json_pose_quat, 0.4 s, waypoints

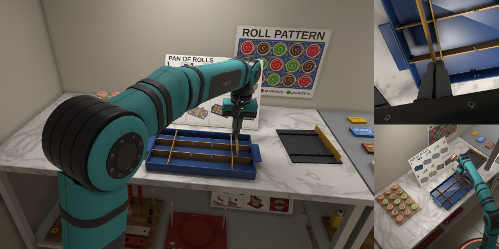R 638 -340 101, 4 -1 -100, 3 100 -1, 2. Base. Camera -149 -205 599, 85 4 -52, 6 -100 2
{"arm": {"position": [0.638, -0.340, 0.101], "rotation": [0.019, 0.015, 1.000, -0.004], "gripper": 0.002}, "base": [0.000, 0.000, 0.000]}

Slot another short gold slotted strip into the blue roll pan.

{"arm": {"position": [0.619, -0.262, 0.089], "rotation": [0.023, 0.023, 0.999, -0.001], "gripper": 0.000}}
